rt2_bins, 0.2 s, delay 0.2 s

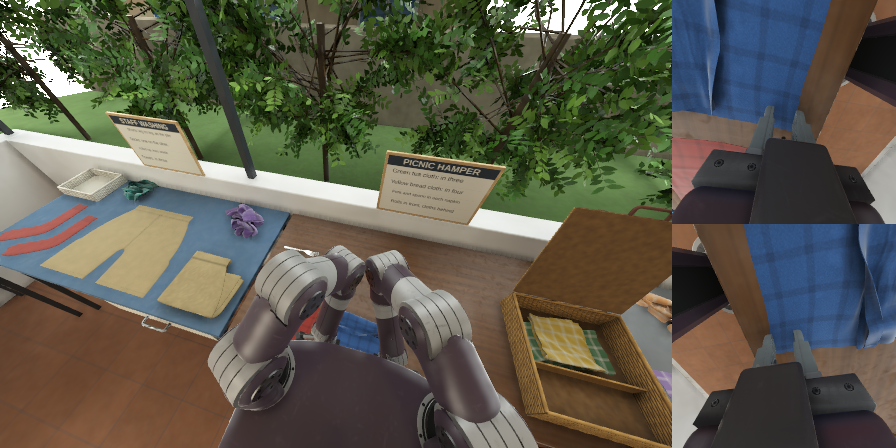R 203 -99 24, 1 -1 -100, 100 -3 1, 28. L 214 107 23, 0 -1 -100, -100 2 0, 28. Base. Head 15 48. Camera 18 21 960, 64 17 -74, 26 -97 0

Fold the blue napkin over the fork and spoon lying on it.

0 128 128 128 128 128 128 190 128 128 128 128 128 128 189 128 128 128 128 128
